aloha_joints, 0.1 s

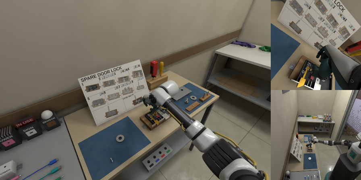R joints 27 48 73 42 -66 2, 521 -588 894, 0 0 -100, 97 -26 0, 15, tips 17 26 107, 17 68 108, 7 44 74, -10 40 66, -22 39 59. Torso joints 338. Base. Camera 227 -125 1452, 51 -60 -61, -77 -63 -3
[0.479, 0.834, 1.274, 0.735, -1.156, 0.043, 0.15, 0.017, 0.026, 0.107, 0.017, 0.068, 0.108, 0.007, 0.044, 0.074, -0.010, 0.040, 0.066, -0.022, 0.039, 0.059, 0.338, 0.000, 0.000, 0.000]

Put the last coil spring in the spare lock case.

[0.399, 0.801, 1.423, 0.669, -1.187, 0.163, 0.16, 0.017, 0.025, 0.107, 0.017, 0.067, 0.108, 0.007, 0.044, 0.074, -0.010, 0.040, 0.066, -0.022, 0.039, 0.059, 0.338, 0.000, 0.000, 0.000]
